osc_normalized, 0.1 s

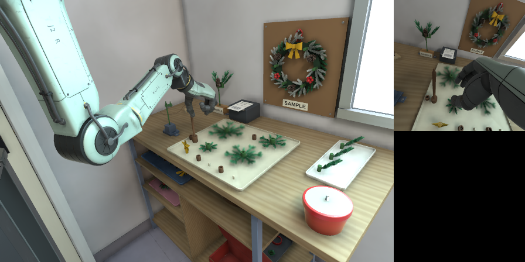R 514 269 174, 4 33 -94, 99 -12 0, 35, tips 20 29 148, 30 83 150, 8 83 149, -13 49 79. Camera 73 -480 521, 44 78 -44, 84 -54 -12

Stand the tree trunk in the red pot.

[-0.004, -0.016, -0.105, 0.012, -0.003, -0.005, 0.36, 0.000, 0.000, 0.000, 0.000, 0.000, 0.000, 0.000, 0.000, 0.000, 0.000, 0.000, 0.000]
